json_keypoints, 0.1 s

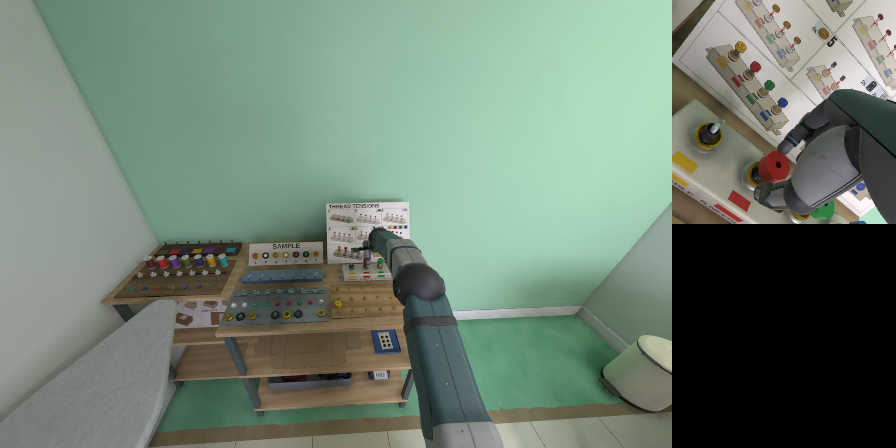R 819 106 90, 0 0 -100, 99 11 0, 22, tips 15 21 125, 15 73 125, 6 43 74. Camera 30 180 764, 85 7 -52, 8 -100 0
{"arm": {"points": [818.4, 105.5, 210.3, 797.9, 103.6, 90.2, 839.7, 108.4, 90.4], "thumb": [15.4, 20.9, 124.7], "index": [14.8, 72.7, 125.2], "middle": [6.1, 43.2, 74.4]}}

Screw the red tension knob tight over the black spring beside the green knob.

{"arm": {"points": [816.5, 114.8, 211.0, 798.7, 102.9, 91.1, 839.2, 111.5, 91.4], "thumb": [15.5, 21.0, 124.7], "index": [14.5, 72.0, 125.0], "middle": [5.9, 43.5, 74.1]}}
